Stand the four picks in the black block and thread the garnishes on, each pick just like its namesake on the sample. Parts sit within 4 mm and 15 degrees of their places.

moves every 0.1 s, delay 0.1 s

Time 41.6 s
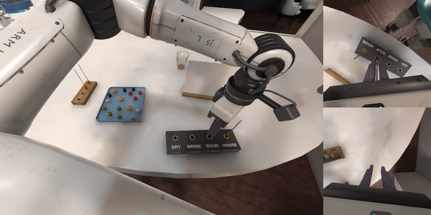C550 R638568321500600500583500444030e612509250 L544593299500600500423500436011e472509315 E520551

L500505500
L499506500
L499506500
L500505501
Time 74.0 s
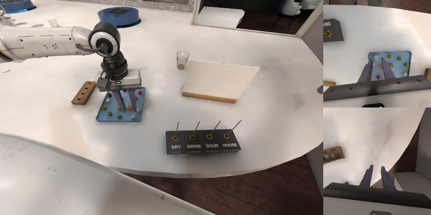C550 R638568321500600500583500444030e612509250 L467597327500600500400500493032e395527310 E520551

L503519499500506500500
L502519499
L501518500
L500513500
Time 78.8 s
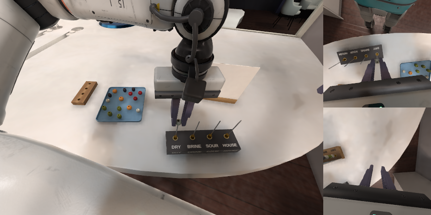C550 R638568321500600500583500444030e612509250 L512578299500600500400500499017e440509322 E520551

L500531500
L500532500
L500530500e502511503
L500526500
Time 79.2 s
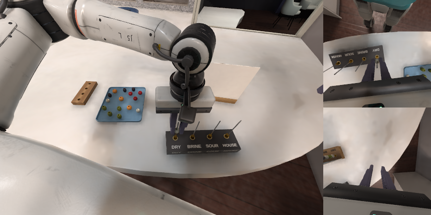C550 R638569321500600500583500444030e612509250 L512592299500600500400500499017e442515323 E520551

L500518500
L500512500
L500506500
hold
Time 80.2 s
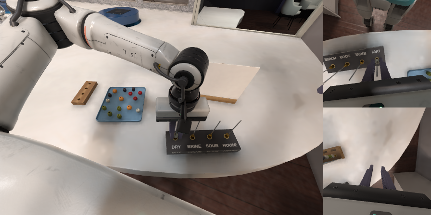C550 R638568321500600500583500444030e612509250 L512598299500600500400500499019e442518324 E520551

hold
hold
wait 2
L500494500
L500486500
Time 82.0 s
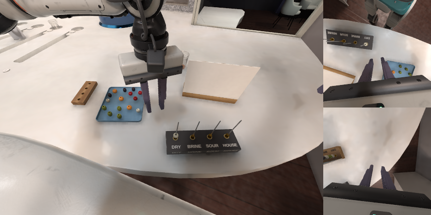C550 R638568321500600500583500444030e612509250 L490574313501600500406501466029e415511317 E520551

L459518527500490501500e461516487
L458518527500490501500e463516485
L459519526500489501500e466517484
L459519526501489500500e469516482
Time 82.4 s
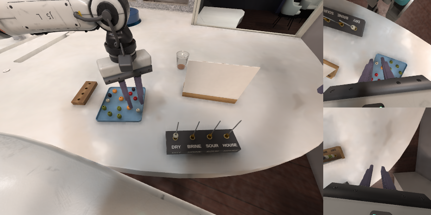C550 R638568321500600500583500444030e612509250 L472583325500600499413500451029e398518311 E520551

L460519526501489500500
L462519525500490501500
L468519521500491501500
L475517516501493501500
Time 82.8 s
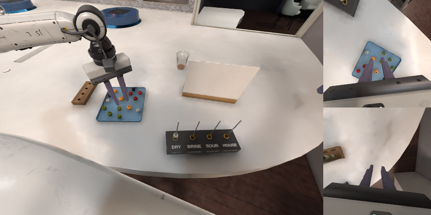C550 R638569321500600500583500444030e612509250 L456591335501600499421500439029e387525304 E520551

L485514509501496501500
L493510504500498500500
L498505502500499500500
hold
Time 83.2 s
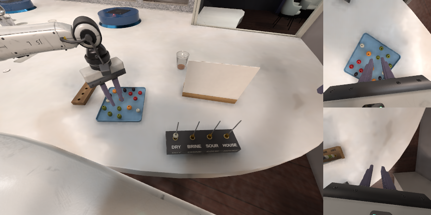C550 R638569321500600500583500444030e612509250 L452596338500600500424500435029e385527302 E520551

hold
hold
L500500500
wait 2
L499506499
L498514498
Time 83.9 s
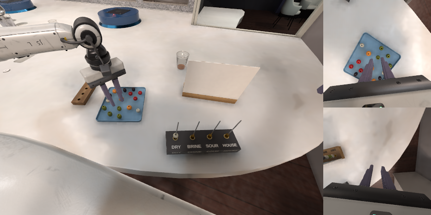C550 R638569321500600500583500444030e612509250 L452596338500600500424500435029e385527302 E520551

L498520498
L499523499
L499520500
L500514500
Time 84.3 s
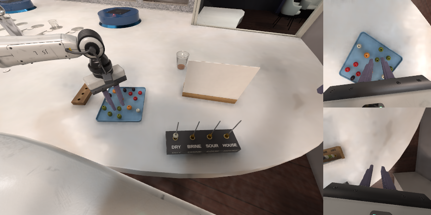C550 R638569321500600500583500444030e612509250 L451605337500600500424500435029e385530302 E520551

L500507500
hold
L500500500
hold
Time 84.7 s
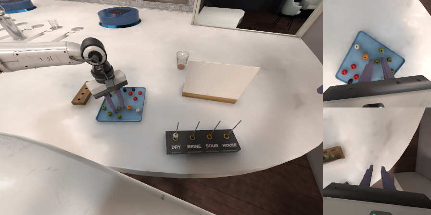C550 R638569321500600500583500444030e612509250 L451607337500600500424500435029e385530302 E520551

L500500500500500500484
hold
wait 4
L500499500500500500494
hold
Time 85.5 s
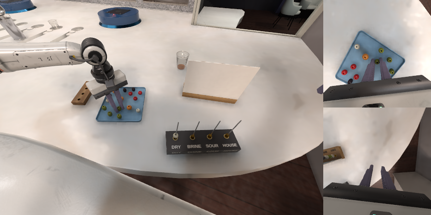C550 R638569321500600500583500444030e612509250 L451608337500600500424500435018e385530302 E520551

hold
hold
L500495500
L501487500
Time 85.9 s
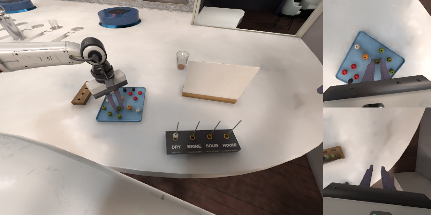C550 R638569321500600500583500444030e612509250 L451607337500600500424500435018e385530302 E520551

L502478499e500490499
L506471497
L517468490
L529469482
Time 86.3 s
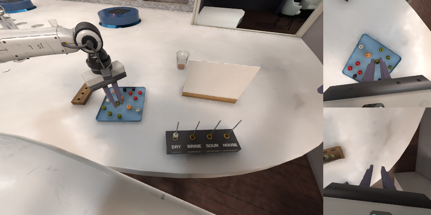C550 R638568321500600500583500444030e612509250 L454594335500600500424500435018e386525303 E520551

L536473478
L540476476
L541478475
L541479475e531480517
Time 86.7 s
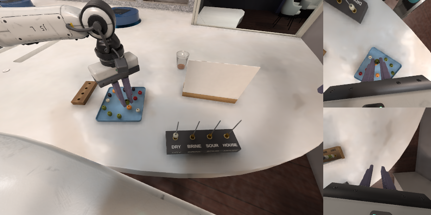C550 R638568321500600500583500444030e612509250 L471583325499600500424500435018e397519311 E520551

L541479475e533478515
L541479475
L541479475
L541479475
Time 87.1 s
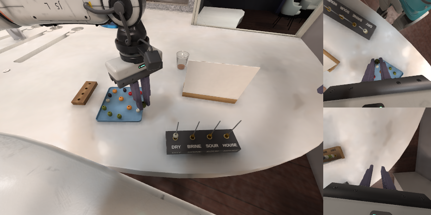C550 R638568321500600500583500444030e612509250 L489574314499600500424500435018e414510317 E520551

L541481475500500499500
L540483475e541481502
L535488478e536484500
L529492483e530489499
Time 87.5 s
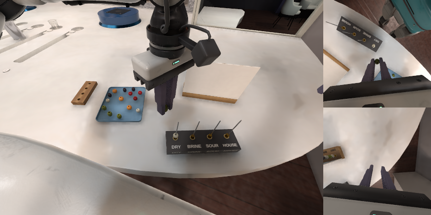C550 R638568321500600500583500444030e612509250 L505567303499600501424500435018e432502318 E520551

L520495488
L512497493
L505499497
hold
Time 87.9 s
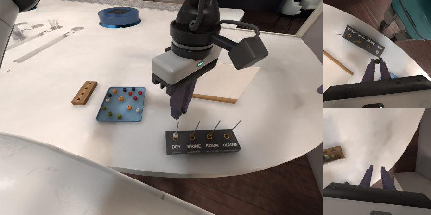C550 R638568321500600500583500444030e612509250 L511565299500600500424500435018e439500318 E520551

hold
hold
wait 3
L501505499
L502511498
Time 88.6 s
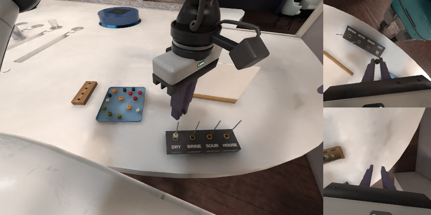C550 R638568321500600500583500444030e612509250 L511566299500600500424500435018e439500318 E520551

L502515498
L502517498
L501515499
L500513500
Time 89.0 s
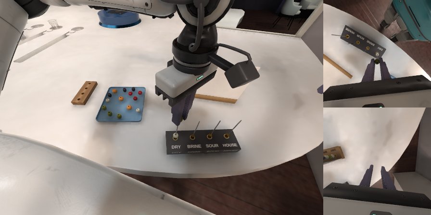C550 R638568321500600500583500444030e612509250 L512573299500600500424500435018e440503319 E520551

L499515500
L500520500
L500525500
L500528500
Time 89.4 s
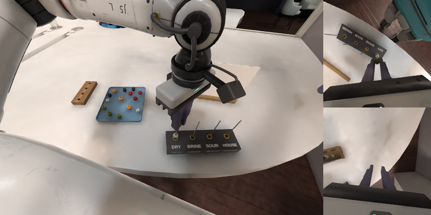C550 R638568321500600500583500444030e612509250 L512582299500600500424500435018e441507321 E520551

L500527500e503509503
L500523500
L500516500
L500510500
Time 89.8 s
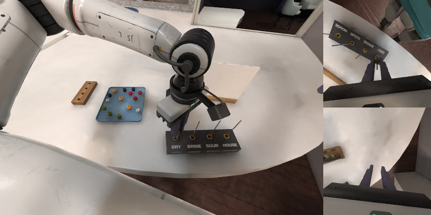C550 R638568321500600500583500444030e612509250 L512592299500600500424500435018e442511322 E520551

hold
L500501500
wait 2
L500500500499500500512
hold
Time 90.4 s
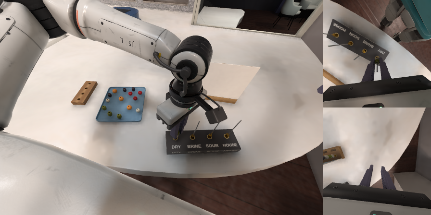C550 R638568321500600500583500444030e612509250 L512593299500600500424500435018e442512322 E520551

L500500500500500500500
hold
hold
hold
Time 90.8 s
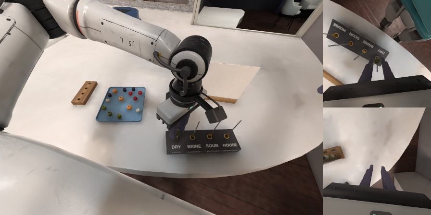C550 R638568321500600500583500444030e612509250 L512593299500600500424500435030e442512322 E520551

L500494500
L500486500500499500500
L500473500500496500500
L500463500500493500500
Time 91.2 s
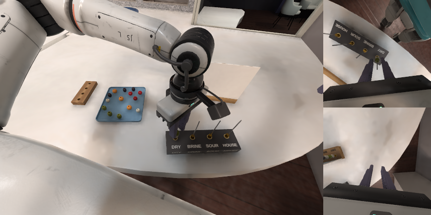C550 R638568321500600500583500444030e612509250 L512586298500600500425500433030e441509321 E520551

L500459500500491500500
L498461502500489500500
L491470509500489500500
L482483516500490501500e478492495
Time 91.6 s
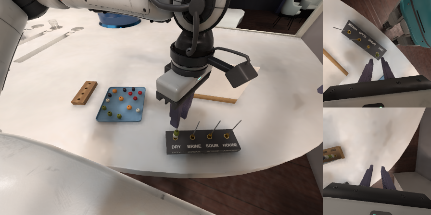C550 R637568321500600500583500444030e612509250 L510570300501600500436501423030e437502319 E520551

L472498525500488501500e469501497
L465509530500486500500e462510498
L463518532500486500500e460515498
L464523532500486500500e465518497
